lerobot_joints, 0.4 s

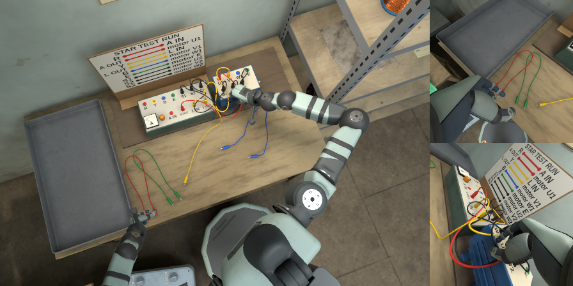R joints 98 88 68 112 28 17 -82, 498 -394 988, 21 2 -98, 97 9 21, 5, tips 13 27 104, 13 52 105, 6 37 61, -8 34 55. L joints 137 41 25 128 25 1 44, 429 151 1011, -7 -75 -65, -57 -51 65, 17, tips 13 -19 104, 13 -60 105, 5 -37 62, -8 -34 56. Torso joints 813. Base. Camera 220 25 2268, 16 -17 -97, -74 -68 0
{"right_j1.pos": 98.3, "right_j2.pos": 87.9, "right_j3.pos": 67.9, "right_j4.pos": 112.0, "right_j5.pos": 28.2, "right_j6.pos": 16.8, "right_j7.pos": -81.8, "right_grip.pos": 6, "right_thumb_x.pos": 13.1, "right_thumb_y.pos": 26.7, "right_thumb_z.pos": 103.7, "right_index_x.pos": 13.3, "right_index_y.pos": 51.7, "right_index_z.pos": 104.6, "right_middle_x.pos": 5.6, "right_middle_y.pos": 36.7, "right_middle_z.pos": 61.2, "right_ring_x.pos": -8.3, "right_ring_y.pos": 33.7, "right_ring_z.pos": 54.7, "left_j1.pos": 136.6, "left_j2.pos": 40.9, "left_j3.pos": 24.9, "left_j4.pos": 127.8, "left_j5.pos": 25.2, "left_j6.pos": 0.8, "left_j7.pos": 44.4, "left_grip.pos": 21, "left_thumb_x.pos": 12.8, "left_thumb_y.pos": -18.8, "left_thumb_z.pos": 104.2, "left_index_x.pos": 13.1, "left_index_y.pos": -60.2, "left_index_z.pos": 105.3, "left_middle_x.pos": 4.7, "left_middle_y.pos": -36.7, "left_middle_z.pos": 62.3, "left_ring_x.pos": -8.2, "left_ring_y.pos": -33.8, "left_ring_z.pos": 55.9, "t1.pos": 813.0, "forward.pos": 0.0, "left.pos": 0.0, "turn_left.pos": 0.0}

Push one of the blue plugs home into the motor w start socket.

{"right_j1.pos": 97.0, "right_j2.pos": 86.8, "right_j3.pos": 66.4, "right_j4.pos": 110.8, "right_j5.pos": 25.2, "right_j6.pos": 17.0, "right_j7.pos": -82.5, "right_grip.pos": 13, "right_thumb_x.pos": 12.7, "right_thumb_y.pos": 23.1, "right_thumb_z.pos": 104.7, "right_index_x.pos": 12.5, "right_index_y.pos": 55.2, "right_index_z.pos": 105.2, "right_middle_x.pos": 5.1, "right_middle_y.pos": 36.7, "right_middle_z.pos": 62.4, "right_ring_x.pos": -8.3, "right_ring_y.pos": 32.9, "right_ring_z.pos": 55.4, "left_j1.pos": 136.6, "left_j2.pos": 40.8, "left_j3.pos": 24.9, "left_j4.pos": 127.7, "left_j5.pos": 25.2, "left_j6.pos": 0.8, "left_j7.pos": 44.4, "left_grip.pos": 22, "left_thumb_x.pos": 13.0, "left_thumb_y.pos": -18.7, "left_thumb_z.pos": 104.2, "left_index_x.pos": 13.0, "left_index_y.pos": -60.7, "left_index_z.pos": 105.3, "left_middle_x.pos": 4.6, "left_middle_y.pos": -36.8, "left_middle_z.pos": 62.4, "left_ring_x.pos": -8.2, "left_ring_y.pos": -33.8, "left_ring_z.pos": 55.4, "t1.pos": 813.0, "forward.pos": 0.0, "left.pos": 0.0, "turn_left.pos": 0.0}
